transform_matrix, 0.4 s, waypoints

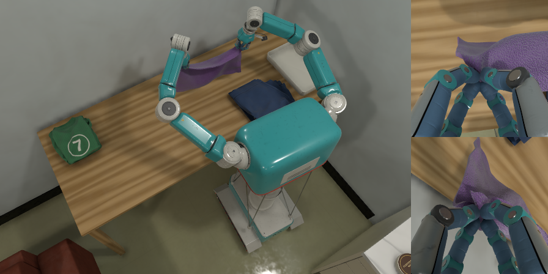R 542 -68 1113, 21 11 -97, -9 99 9, 5, tips 0 -8 123, 9 0 123, 0 10 123, -7 0 123. L 562 255 1114, 26 -5 -97, 64 -74 21, 3, tips 0 9 123, 8 0 123, 0 -7 122, -9 0 121. Base. Camera -423 627 2351, 42 -22 -88, -46 -89 0
right matrix: -0.974 -0.087 0.211 0.542 -0.066 0.992 0.107 -0.068 -0.218 0.091 -0.972 1.113; gripper: 0.005; thumb: 0.000 -0.008 0.123; index: 0.009 0.000 0.123; middle: 0.000 0.010 0.123; ring: -0.007 0.000 0.123
left matrix: 0.723 0.642 0.255 0.562 0.672 -0.739 -0.048 0.255 0.157 0.207 -0.966 1.114; gripper: 0.003; thumb: 0.000 0.009 0.123; index: 0.008 0.000 0.123; middle: 0.000 -0.007 0.122; ring: -0.009 0.000 0.121
base: 0.000 0.000 0.000

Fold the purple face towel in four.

right matrix: -0.999 -0.014 0.032 0.502 -0.010 0.994 0.111 -0.040 -0.033 0.111 -0.993 1.118; gripper: 0.000; thumb: 0.000 0.023 0.095; index: -0.032 0.000 0.077; middle: 0.000 -0.031 0.078; ring: 0.034 0.000 0.075
left matrix: 0.791 0.611 0.039 0.544 0.612 -0.788 -0.071 0.280 -0.013 0.079 -0.997 1.118; gripper: 0.000; thumb: 0.000 -0.022 0.094; index: -0.032 0.000 0.078; middle: 0.000 0.031 0.079; ring: 0.029 0.000 0.081
base: 0.000 0.000 -0.001
